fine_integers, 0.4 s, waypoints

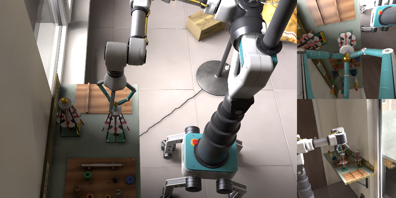R 514 116 232, 2 15 -99, -82 57 7, 18, tips 0 -14 166, 14 9 167, -13 8 167. Base. Camera 421 857 1493, -3 -53 -84, -100 -5 6
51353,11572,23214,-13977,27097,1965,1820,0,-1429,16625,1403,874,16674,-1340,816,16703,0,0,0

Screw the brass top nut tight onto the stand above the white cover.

51250,11606,22649,-13965,27175,1975,307,0,-1190,16576,801,477,16271,-691,473,16267,-12,-5,1
